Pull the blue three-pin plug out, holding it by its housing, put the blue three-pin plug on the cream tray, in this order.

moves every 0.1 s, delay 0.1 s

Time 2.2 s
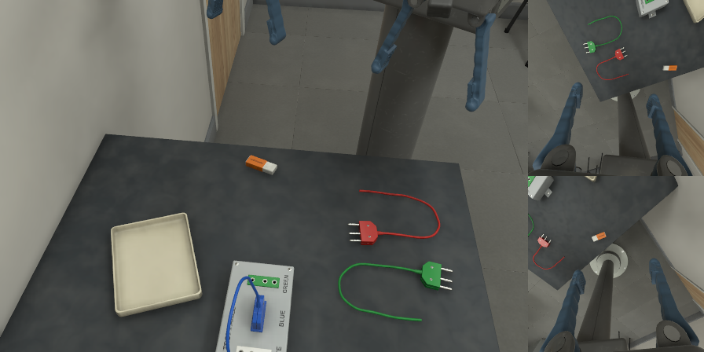C548 R486606434500600500421500562124e434551499 L549599383500600500421500561124e623551348

hold
L495504495502495501500
L488509486505488502500
L478517474509477504500
L469525462513467506500
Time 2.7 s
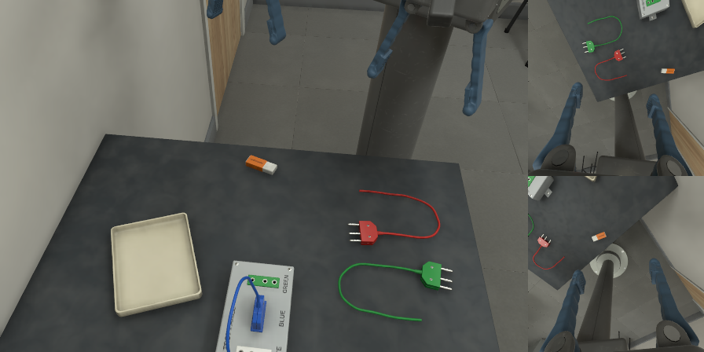C548 R486606434500600500421500562124e434551499 L546602380498600504415496552124e623555348

L463531453515459507500
L461535448517455507460
L461538445517454508460
L462540445517454508460
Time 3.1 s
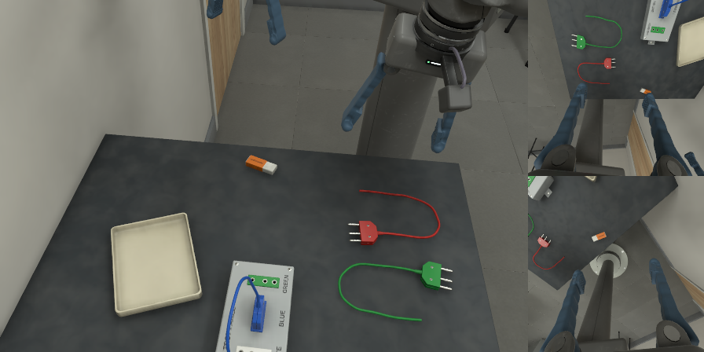C548 R486606434500600500421500562124e434551499 L536610367488598517402486514095e624564347

L462541445517453508482
L462542446517453508500e498550505
L461544448516453509500
L460546450516453509500
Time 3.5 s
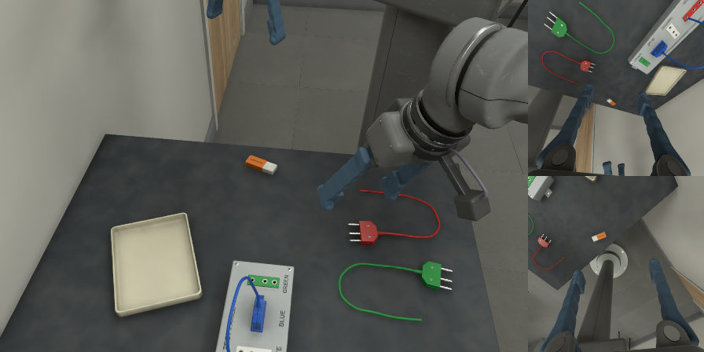C548 R486606434500600500421500562124e434551499 L522624349468591526412481457066e623582348

L459548452516453509500
L457550456517452508500
L457552463517453508500
L456552470516455508500
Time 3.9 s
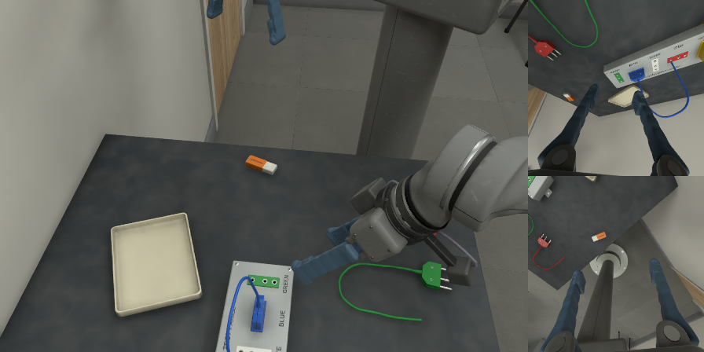C548 R486606434500600500421500562124e434551499 L510638336451584522441487420066e620593350

L460547479514460508500
L466539487511467507500
L476527494507477505500
L486515498504486503500
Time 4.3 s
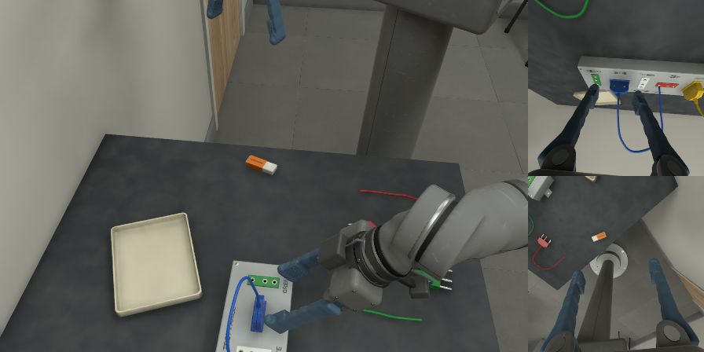C548 R486606434500600500421500562124e434551499 L498652330439578512479499402066e615607355

hold
hold
hold
hold
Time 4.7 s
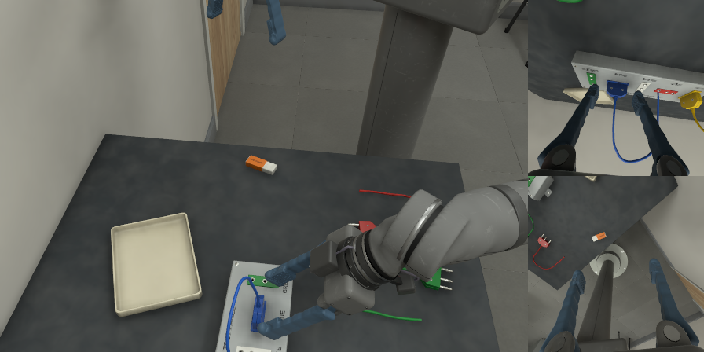C548 R486606434500600500421500562124e434551499 L495655330436577509487500401066e613610357

L499502500
L495507500
L490513500
L487516501
L487515501499500500460
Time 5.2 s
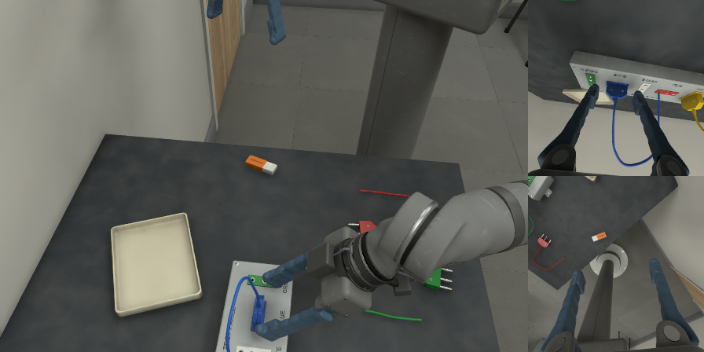C548 R486606434500600500421500562124e434551499 L494656330436577509487501401066e612611358

L491511501499500500460
L495507500500500500460
L497503500500500500500
L499501500500500500460
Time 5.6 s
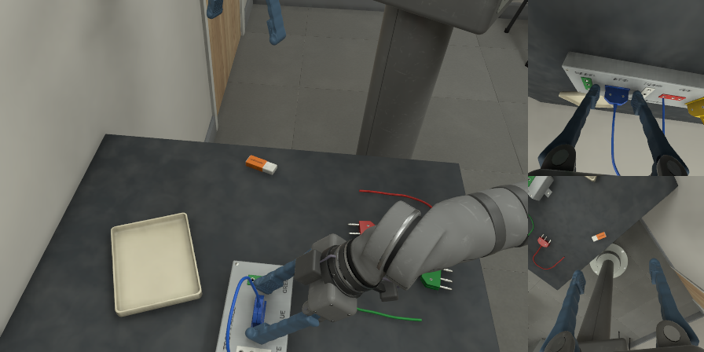C548 R486606434500600500421500562124e434551499 L491660330436577508487500401044e609613359

L499501501500500500490
L499501501500500500490
L499501501500500500490
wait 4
L499497500
L500493500
L500488500
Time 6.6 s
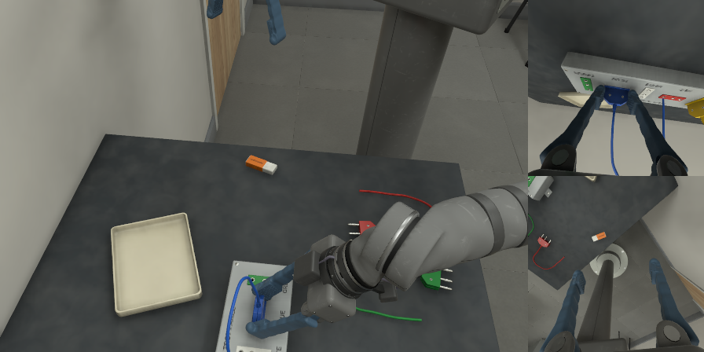C548 R486606434500600500421500562124e434551499 L491660330437577508487500401043e608612359

L500483500
L500475500
L500468500e502491495
L500466500
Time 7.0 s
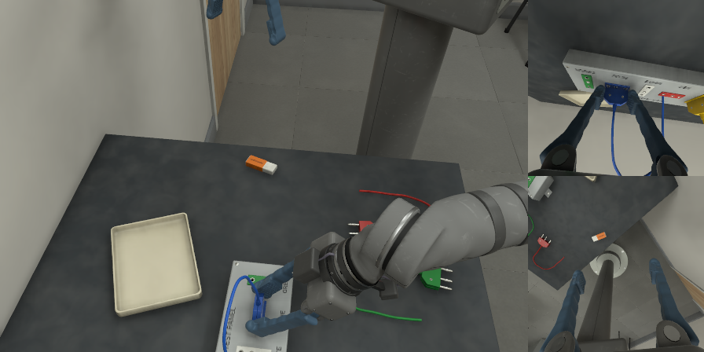C548 R486606434500600500421500562124e434551499 L491655330437577508488500401043e609610357

L500474500
L500485500
hold
L500497500
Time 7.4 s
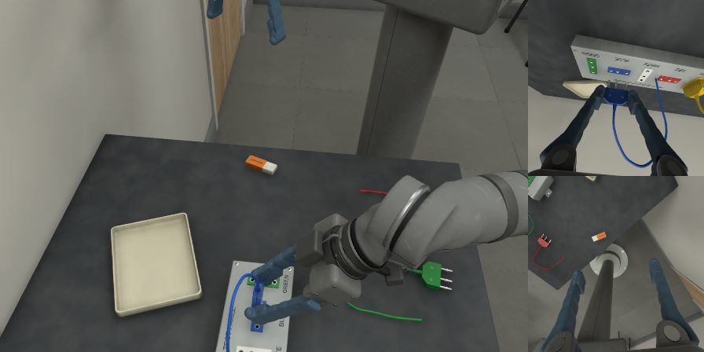C548 R486606434500600500421500562124e434551499 L491649330436577508487500401043e609608357

hold
hold
hold
L495496503495506499500
L490492507490514497500
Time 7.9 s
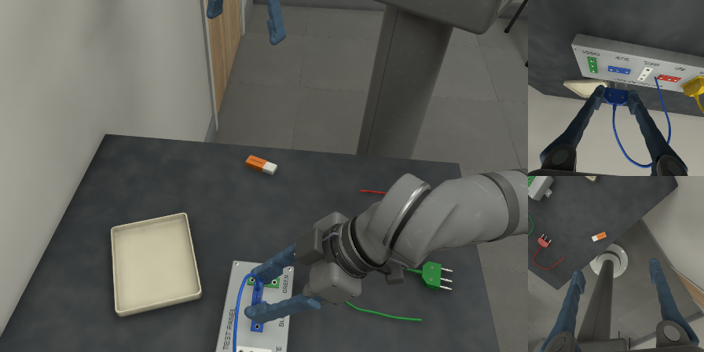C548 R486606434500600500421500562124e434551499 L491649330437577508486499401043e609608356

L481489512483524494500
L474489516478532492500
L469491519474537490500
L467493520472539490500
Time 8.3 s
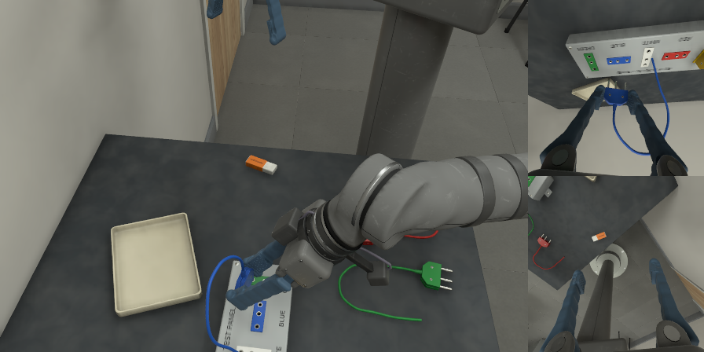C548 R486606434500600500421500562124e434551499 L485646334443582510462484409043e602603355

L466496521471539490500
L465499521471539490500
L465501521471539490500
L465503520472540490500
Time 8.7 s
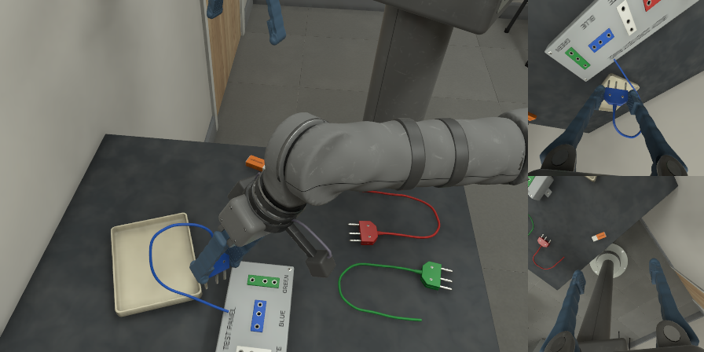C548 R486606434500600500421500562124e434551499 L474645341455589505426466442043e587592356

L465505520472540490500
L465506519472540490500
L465508519471539491500
L466510519471539491500e458491527
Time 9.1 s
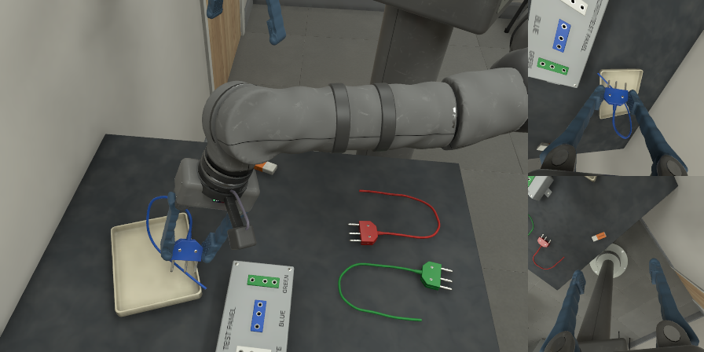C548 R486606434500600500421500562124e434551499 L463647347464593494407464491043e571585362

L466513519471539491500
L467515518472540491500
L469518517472539491500
L472520515474536491500
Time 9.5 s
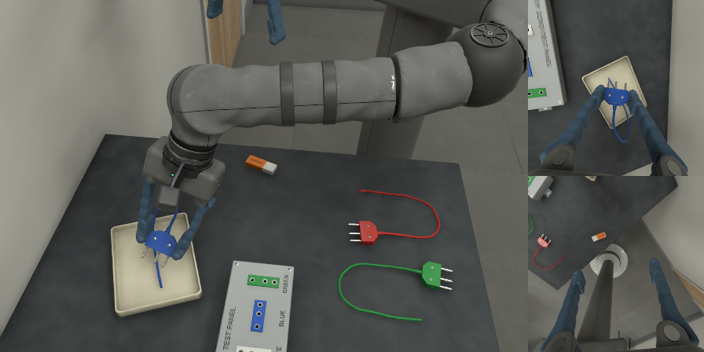C548 R486606434500600500421500562124e434551499 L452652354467592478414480546043e556582373

L478520512477531492500
L484517509482524494500
L491512505489515497500
L496506503494508499500
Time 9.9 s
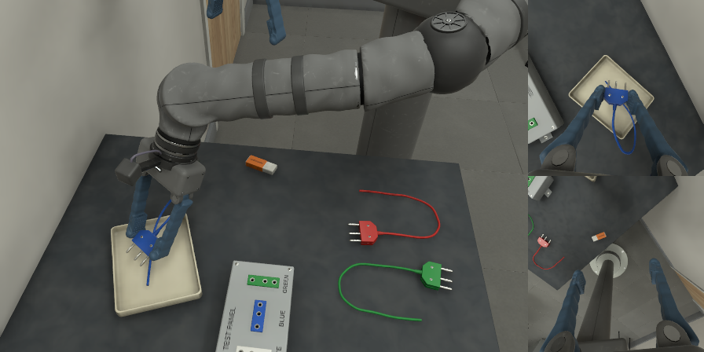C548 R486606434500600500421500562124e434551499 L446657357465589469429497570043e551583379

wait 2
L500500500
hold
L500502500
L500509500
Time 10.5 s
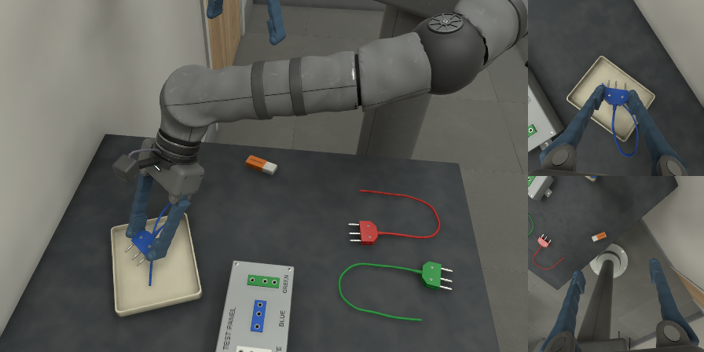C548 R486606434500600500421500562124e434551499 L445658358464587467432500574043e550584379

L500518500
L500524500
L500525500
L500521501
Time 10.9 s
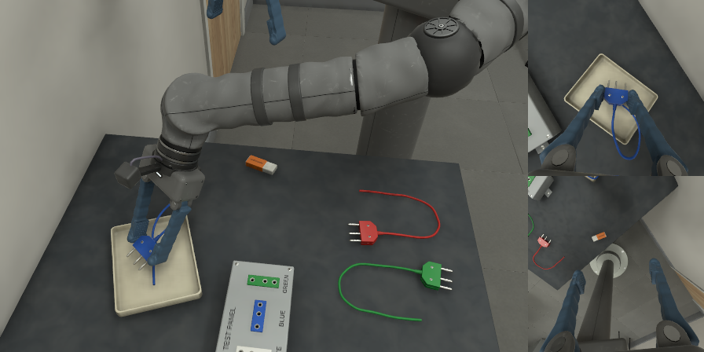C548 R486606434500600500421500562124e434551499 L445663358464588467432500574043e550587381

L500515500500500500500
L500510500
hold
hold
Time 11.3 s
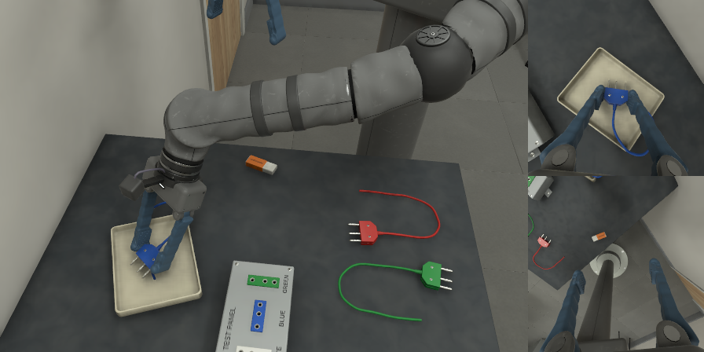C548 R486606434500600500421500562124e434551499 L445668358464588467432500574043e549590382

L500501500
hold
hold
L500501500500500500520
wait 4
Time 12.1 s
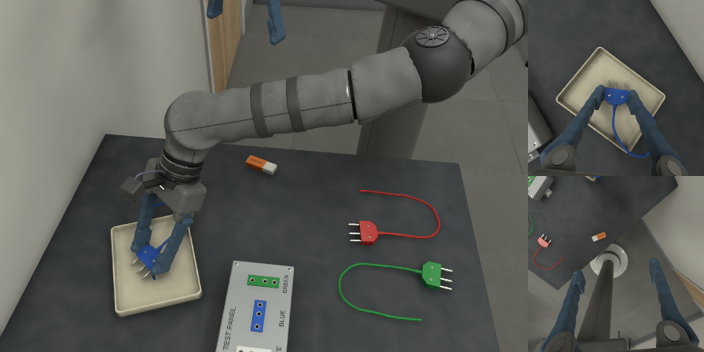C548 R486606434500600500421500562124e434551499 L445668358464588467432500574043e549590382

hold
L501496501
L502488502
L505474505500500499540
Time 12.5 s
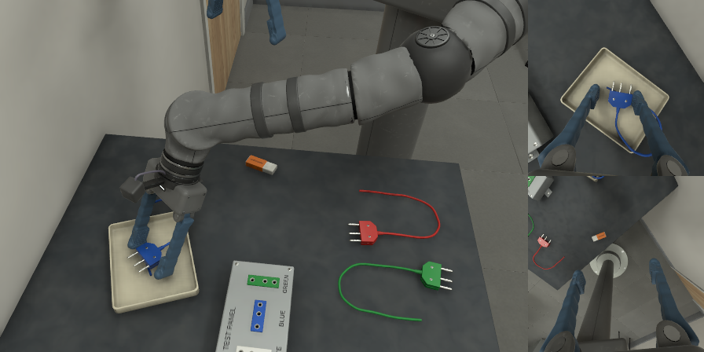C548 R486606434500600500421500562124e434551499 L445668358464588468432500574063e549590382

L507459507500500500540e511476481
L509448509500500500540e513469479
L511442510500500500540e514465479
L510444510500500499540e511465483
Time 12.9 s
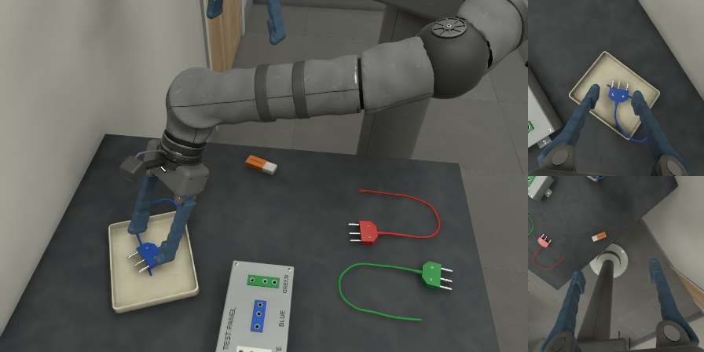C548 R486606434500600500421500562124e434551499 L448655360464587467432500574070e553581375

L509453509501500499540
L507466506501500499520
L504480503
hold
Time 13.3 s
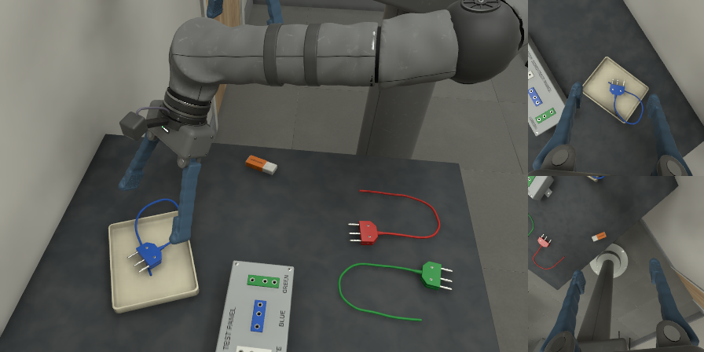C548 R486606434500600500421500562124e434551499 L450641363464588468432500574124e556573372

L500497500500500500500
hold
hold
hold
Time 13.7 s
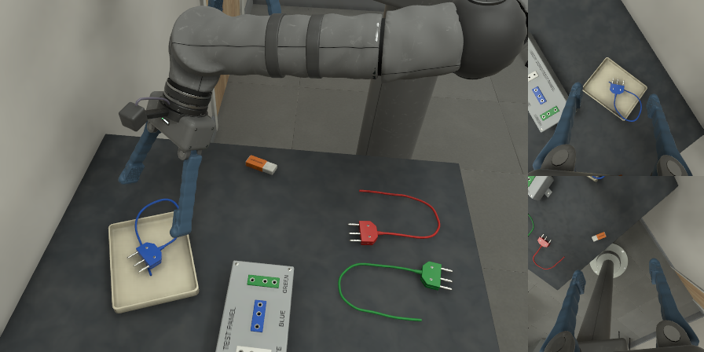C548 R486606434500600500421500562124e434551499 L451640363465588468432500574124e556572372

hold
hold
hold
hold
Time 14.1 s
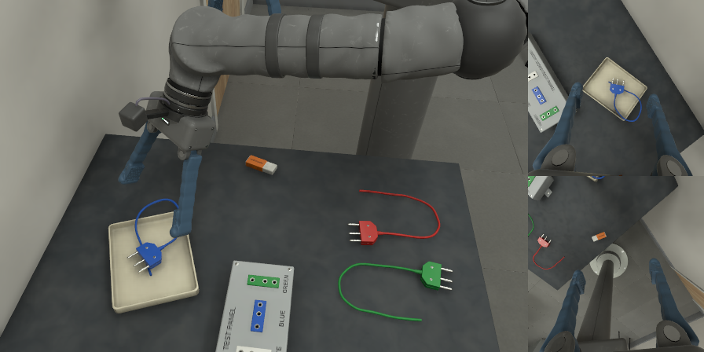C548 R486606434500600500421500562124e434551499 L451640363465588468432500574124e556572372

hold
hold
hold
hold
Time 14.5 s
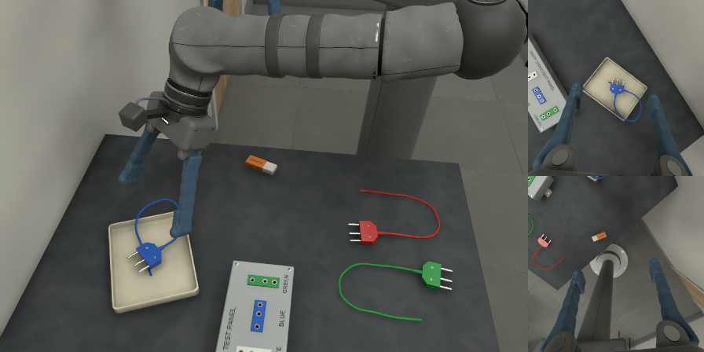C548 R486606434500600500421500562124e434551499 L451640363465588468432500574124e556572372

done
